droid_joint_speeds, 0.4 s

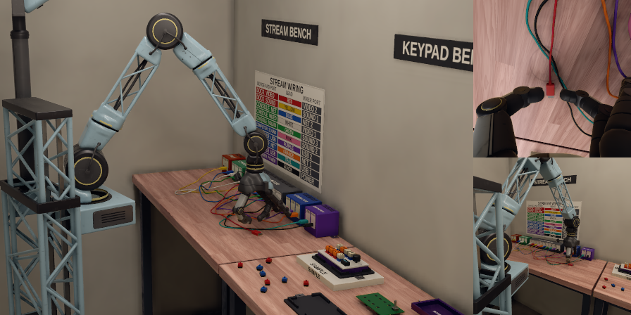R joints 20 26 -9 120 8 34 -37, 550 -258 42, 1 1 -100, 100 2 1, 26, tips 0 -26 158, 30 124 157, 0 24 160, -30 125 157. Torso joints 469. Base. Camera -899 -2158 818, 57 79 -23, 81 -58 1

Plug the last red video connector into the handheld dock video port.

[0.01, 0.02, 0.00, 0.00, 0.01, -0.02, -0.02, 0.82, 0.000, 0.000, 0.000, 0.000, 0.000, 0.000, 0.000, 0.000, 0.000, 0.000, 0.000, 0.000, 0.000, 0.000, 0.000, 0.000]
